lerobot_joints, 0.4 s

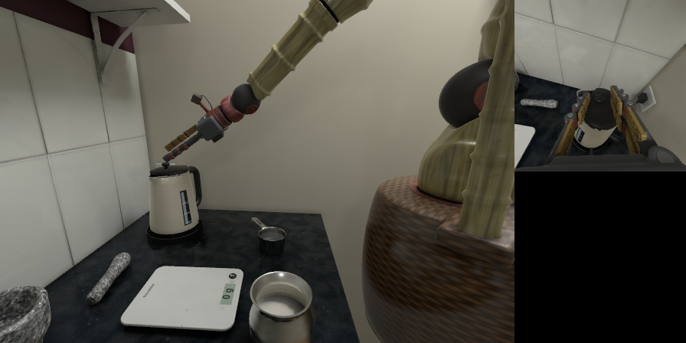R joints -25 -15 86 60 108 19 42, 652 386 276, 58 61 -55, 80 -54 25, 44. Torso joints 396. Camera -79 620 400, 77 -59 -25, -61 -79 -1
{"j1.pos": -25.1, "j2.pos": -15.4, "j3.pos": 85.9, "j4.pos": 60.2, "j5.pos": 108.3, "j6.pos": 18.7, "j7.pos": 41.6, "grip.pos": 34, "t1.pos": 395.8}

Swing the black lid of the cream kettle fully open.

{"j1.pos": -25.6, "j2.pos": -10.2, "j3.pos": 84.9, "j4.pos": 57.9, "j5.pos": 114.4, "j6.pos": 19.1, "j7.pos": 35.5, "grip.pos": 34, "t1.pos": 394.2}
